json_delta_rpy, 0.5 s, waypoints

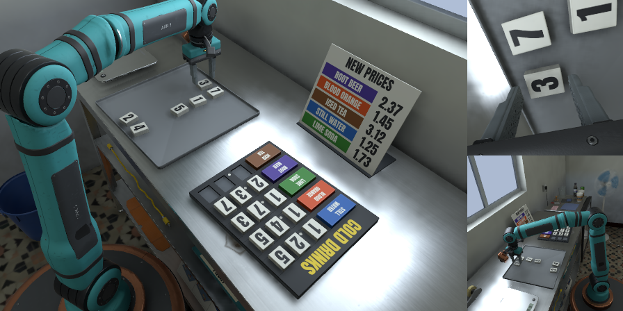R 647 213 41, 0 0 -100, -100 9 0, 54. Camera 32 -649 730, 46 54 -70, 76 -65 0

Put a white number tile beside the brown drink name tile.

{"arm": {"position": {"x": -1.0, "y": 0.0, "z": -18.1}, "rotation": {"roll": 0.0, "pitch": 0.0, "yaw": 0.1}}}
